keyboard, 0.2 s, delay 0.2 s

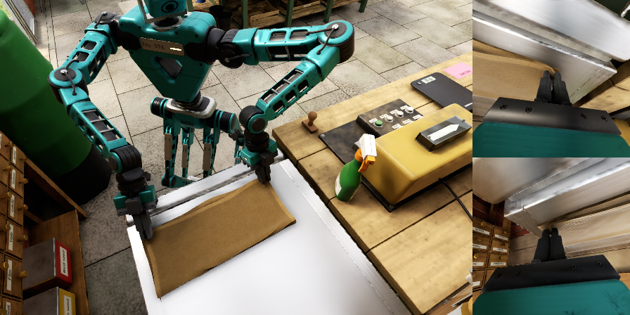R -260 678 278, 14 79 -59, 97 0 23, 6. L 67 681 453, 17 96 -23, 81 0 59, 8. Camera 697, -2 79 62, 100 3 0

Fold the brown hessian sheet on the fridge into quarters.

R> a2 s1 z30 L> d2 w1 z27
